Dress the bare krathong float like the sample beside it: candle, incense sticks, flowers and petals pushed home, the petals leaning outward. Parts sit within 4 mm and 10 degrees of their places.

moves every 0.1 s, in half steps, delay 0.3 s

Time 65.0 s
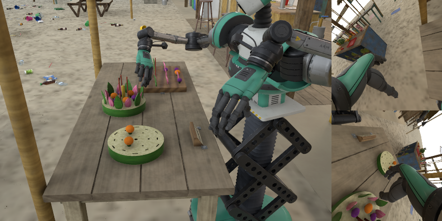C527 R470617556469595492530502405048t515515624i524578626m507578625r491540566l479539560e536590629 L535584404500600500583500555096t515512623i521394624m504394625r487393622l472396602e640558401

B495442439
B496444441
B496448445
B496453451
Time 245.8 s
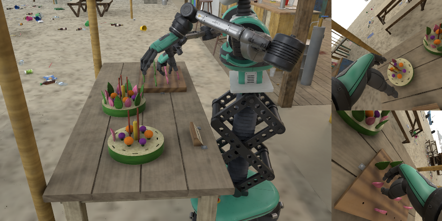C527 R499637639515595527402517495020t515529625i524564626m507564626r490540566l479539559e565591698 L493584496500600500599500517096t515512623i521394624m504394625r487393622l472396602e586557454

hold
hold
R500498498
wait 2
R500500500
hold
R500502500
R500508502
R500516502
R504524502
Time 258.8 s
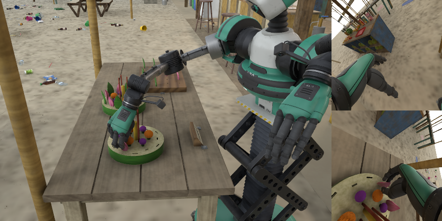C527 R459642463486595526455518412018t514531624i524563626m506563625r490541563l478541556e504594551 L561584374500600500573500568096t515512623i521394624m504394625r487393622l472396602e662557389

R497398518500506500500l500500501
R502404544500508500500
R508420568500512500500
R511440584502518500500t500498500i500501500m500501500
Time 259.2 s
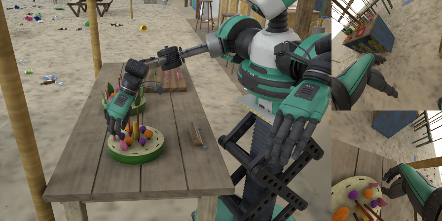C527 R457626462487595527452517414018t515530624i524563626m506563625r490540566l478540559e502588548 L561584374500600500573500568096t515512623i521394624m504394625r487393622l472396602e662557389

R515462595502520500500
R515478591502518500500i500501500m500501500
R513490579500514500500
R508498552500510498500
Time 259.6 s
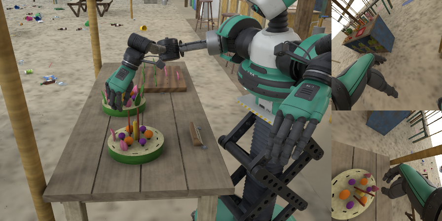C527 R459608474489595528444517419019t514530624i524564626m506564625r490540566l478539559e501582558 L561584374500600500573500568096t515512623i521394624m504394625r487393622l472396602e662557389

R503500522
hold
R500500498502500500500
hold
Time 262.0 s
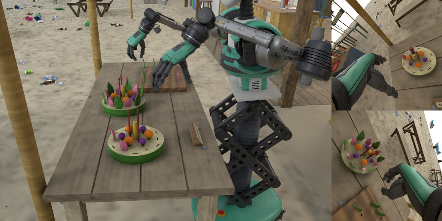C527 R462605615505595530410518460021t514528624i524564626m506565626r490540566l478539559e536581668 L501583466500600500596500529096t515512623i521394624m504394625r487393622l472396602e599557436

B500483483
B500493492
hold
hold
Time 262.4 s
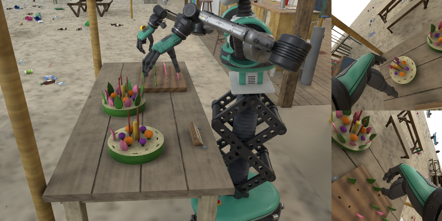C527 R471605644509595529406517470021t514528624i524564626m506565626r490540566l478539559e550581689 L494583493500600499598500519096t515512623i521394624m504394625r487393622l472396602e587557452

hold
hold
hold
R519500523500506500500
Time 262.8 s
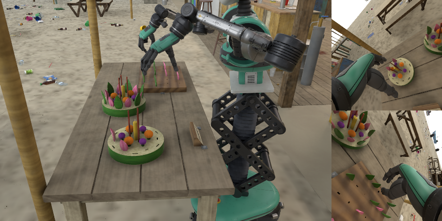C527 R472605647509595529406518472021t514528624i524564626m506565626r490540566l478539559e552581692 L493584495500600500598500517096t515512623i521394624m504394625r487393622l472396602e586557453

R539502541500510500500
R556510560500516500500
R565520570500518500500
R567536574500518500500
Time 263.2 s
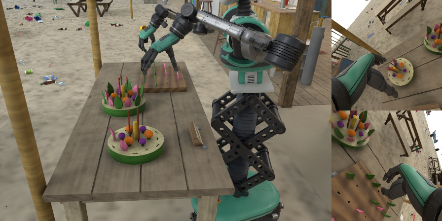C527 R474605649510595529405518473021t514528624i524564626m506565626r490540566l478539559e553581693 L493583495500600500598500517096t515512623i521394624m504394625r487393622l472396602e586557453

R561554570500518498500
R552574558500516498500
R540586543500512500500
R525588527500506500500
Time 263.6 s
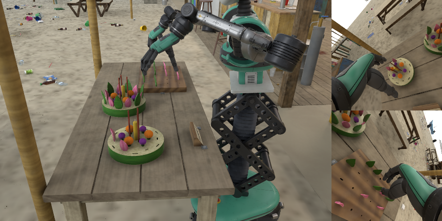C527 R487610663512595528403517485021t514528624i524564626m506565626r490540566l478539559e570580702 L493583495500600500598500517096t515512623i521394624m504394625r487393622l472396602e586557453

R513580514
R506564506500502500500
R500546502
R500524498
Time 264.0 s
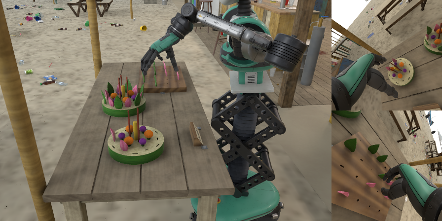C527 R496627672515595527402517494021t514528624i524564626m506565626r490540566l478539559e585579706 L493583495500600500598500517096t515512623i521394624m504394625r487393622l472396602e586557453

hold
hold
hold
hold
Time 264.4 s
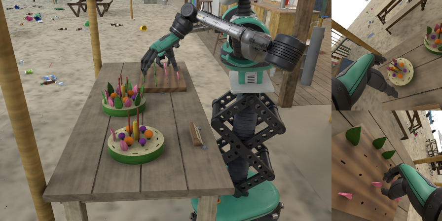C527 R497637673515595527402517495021t514528624i524564626m506565626r490540566l478539559e586581706 L493583495500600500598500517096t515512623i521394624m504394625r487393622l472396602e586557453

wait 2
R500506500
R500516498500500498500
R504526498
R506532498t501504500i500497500m500497500
R508530500t501504499m500498499
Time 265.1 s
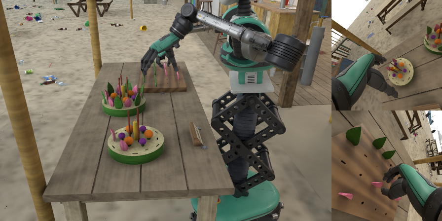C527 R497637673515595527402517495021t514528624i524564626m506565626r490540566l478539559e586581706 L493583495500600500598500517096t515512623i521394624m504394625r487393622l472396602e586557453

R506524500t501507499i499496499m500497499r500500497l501500498
R504512500t500501500i500499500m500499500r500500501l501500500
Rt500503499i500498499m500498499r500500499l500500499
R500500500t500498500i500501500m500500501r500500502l500500501
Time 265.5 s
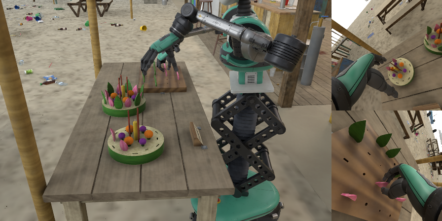C527 R498644673516595527402518495016t515531624i524562626m506563625r490540566l478539559e586583706 L493584495500600500598500517096t515512623i521394624m504394625r487393622l472396602e586557453

Rt500500501i500498500m500498500r500500501
Rt500501501i500497501m500496501
Rt500503500i500496500m500495500
Rt500505500i500495500m500495500
Rt500505500i500494500m500495500
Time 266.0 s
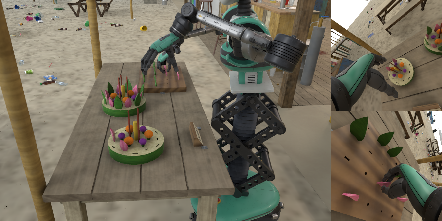C527 R498645673516595527402518495013t515533624i524561625m506561625r490540566l479539559e586583705 L493583495500600500598500517096t515512623i521394624m504394625r487393622l472396602e586557453

Rm500495500
Rt500502499i499498499m500499499
Rt500506498i499497498m500498498r500500498l500500499
Rr500500497l500500497
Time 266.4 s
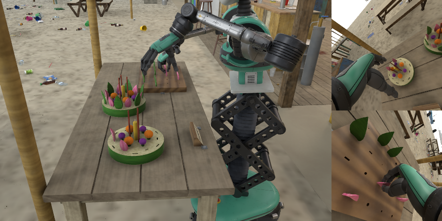C527 R498645673516595527402518495004t515537625i524556626m506555626r490540566l479539559e586583705 L493583495500600500598500517096t515512623i521394624m504394625r487393622l472396602e586557453

Rt501507498i499496499m500497499
Rr500500497
Rr500500497l501501498
Rl501501498
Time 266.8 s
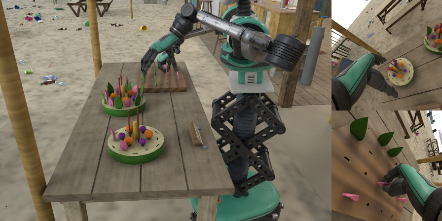C527 R498645673516595527402518495003t515537624i524555625m506555625r490540565l478540558e586583705 L493583495500600500598500517096t515512623i521394624m504394625r487393622l472396602e586557453

R500498500
R500488500r500501498l500500498
R500476500
R500464500
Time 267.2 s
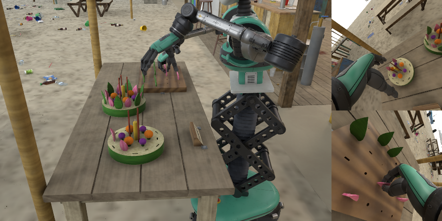C527 R498645673516595527402518495002t515537624i524555626m506554625r490540561l479540555e586583705 L493583495500600500598500517096t515512623i521394624m504394625r487393622l472396602e586557453

R500456500e500480504
R500444498500498500500
R498428494500494500500
R495414482500486500500
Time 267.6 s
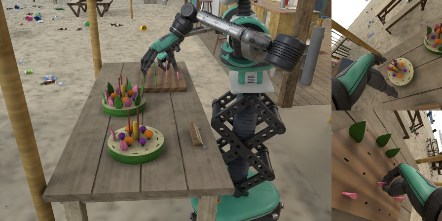C527 R498641673516595527402518495002t515537624i524555626m506554625r490541559l479540553e587582706 L493583495500600500598500517096t515512623i521394624m504394625r487393622l472396602e586557453

R491408472500480500500
R485414463500474498500
R484424457500468498500
R482440455500464500500
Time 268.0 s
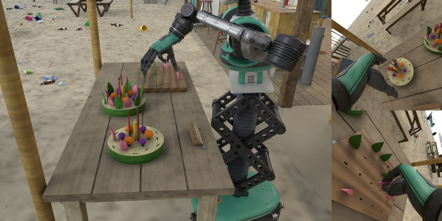C527 R498626671514595527402518490002t515537624i524555626m506554625r490541559l479540553e586578706 L493583495500600500598500517096t515512623i521394624m504394625r487393622l472396602e586557453

R482452453500464500500
R484462453500466500500
R484468455500466500500
R482474455500464500500
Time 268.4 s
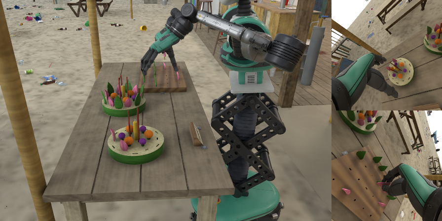C527 R494610662508595530407518468002t515537624i524555626m506554625r490541559l479540553e578578705 L493584495500600500598500517096t515512623i521394624m504394625r487393622l472396602e586557453

R482478453500464500500
R484480453500466500500
R484484457500468500500
R491490474500480500500
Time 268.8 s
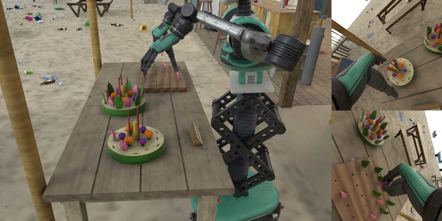C527 R490603653500595531418518445002t515537624i524555626m506554625r490541559l479540553e570579702 L493583495500600500598500517096t515512623i521394624m504394625r487393622l472396602e586557453

hold
R500500500
R500500502498500500500
hold
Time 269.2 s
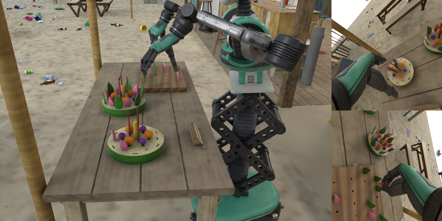C527 R486599644493595531432518429002t515537624i524555626m506554625r490541559l479540553e562580699 L493584495500600500598500517096t515512623i521394624m504394625r487393622l472396602e586557453

R500500500
B500501501
B500505505
B500513513
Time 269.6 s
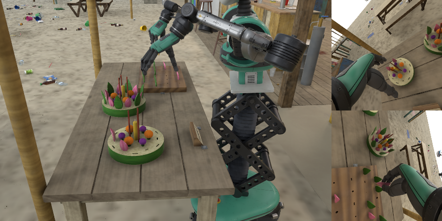C527 R486599644493595530432518428002t515537624i524555626m506554625r490541559l479540553e562580699 L493583495500600500598500517096t515512623i521394624m504394625r487393622l472396602e586557453

B500522523
R500498492502500500500 B500531533
B500539542
B499545549
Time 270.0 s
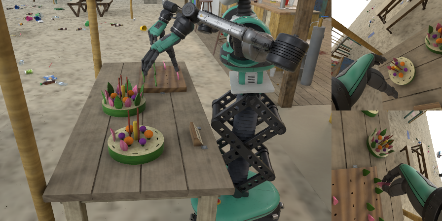C527 R485600641493595529434517427002t515537624i524555626m506554625r490541559l479540553e560580696 L494583492500600499598500519096t515512623i521394624m504394625r487393622l472396602e588557451

R500498496 B499550555
B498554559
B498557562
B498559563
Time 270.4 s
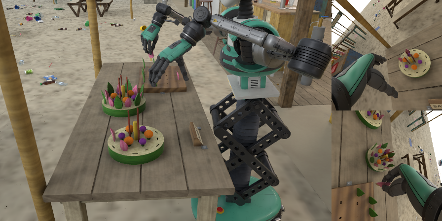C527 R476600611489595529443518420002t515537624i524555626m506554625r490541559l479540553e544580675 L502584464500600500595500531096t515512623i521394624m504394625r487393622l472396602e600557435

B498558563
B498556561
B499552558
B499547552
